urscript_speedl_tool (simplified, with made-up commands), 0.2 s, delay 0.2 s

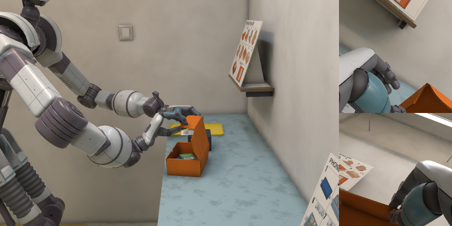R 39 427 1522, 97 10 23, 10 -99 3, 0, tips 21 48 152, 29 66 154, 5 65 153. L 88 483 1726, 32 34 -89, -95 8 -31, 38, tips 21 -29 153, 30 -87 155, 6 -87 155. Base. Camera 1388, -1 24 97, 100 3 0

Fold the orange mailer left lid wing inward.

right: speedl(in_tool([0.000, 0.000, 0.000, 0.00, 0.00, 0.00]), a=5)
right: rq_move(255)
right: set_thumb([0.000, 0.000, 0.000])
right: set_index([0.000, 0.000, 0.000])
right: set_middle([0.000, 0.000, 0.000])
left: speedl(in_tool([0.006, -0.068, 0.005, -0.28, 0.11, 0.21]), a=5)
left: rq_move(135)
left: set_thumb([0.000, 0.000, 0.000])
left: set_index([0.000, 0.000, 0.000])
left: set_middle([0.000, 0.000, 0.000])
set_base([0.000, 0.000, 0.00])
